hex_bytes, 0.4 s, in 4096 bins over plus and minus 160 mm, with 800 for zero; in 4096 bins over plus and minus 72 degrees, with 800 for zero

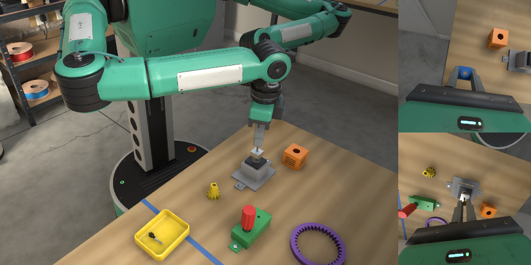R 147 508 619, 1 100 -1, 30 0 95, 9. L 237 553 819, 37 86 -34, -69 0 -73, 29. Base. Camera 630, 0 62 79, 100 0 0

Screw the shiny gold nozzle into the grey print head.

803807881800800800F1D800800800800800800D2C800800800
